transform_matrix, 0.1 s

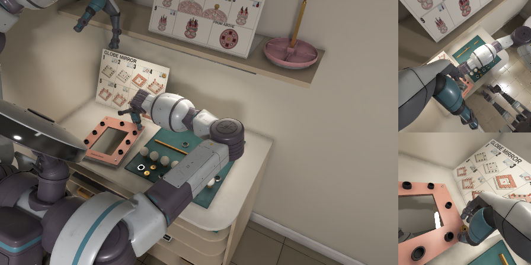R 728 180 52, 0 0 -100, 69 72 0, 37, tips 21 29 154, 34 86 154, 9 86 155. L 574 153 588, -68 0 -74, -71 27 65, 119, tips 21 14 152, 30 -130 154, 6 -130 154. Base. Camera -89 -512 1017, 65 28 -70, 42 -91 3
right matrix: -0.723 0.691 0.001 0.728 0.691 0.723 0.003 0.180 0.001 0.003 -1.000 0.052; gripper: 0.037; thumb: 0.021 0.029 0.154; index: 0.034 0.086 0.154; middle: 0.009 0.086 0.155
left matrix: -0.198 -0.710 -0.675 0.574 -0.963 0.271 -0.003 0.153 0.185 0.649 -0.738 0.588; gripper: 0.119; thumb: 0.021 0.014 0.152; index: 0.030 -0.130 0.154; middle: 0.006 -0.130 0.154
base: 0.000 0.000 0.000

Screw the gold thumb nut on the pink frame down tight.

right matrix: -0.722 0.691 0.002 0.730 0.691 0.722 0.002 0.196 0.000 0.003 -1.000 0.052; gripper: 0.025; thumb: 0.022 0.029 0.153
left matrix: -0.198 -0.710 -0.675 0.575 -0.962 0.272 -0.004 0.154 0.186 0.649 -0.737 0.587
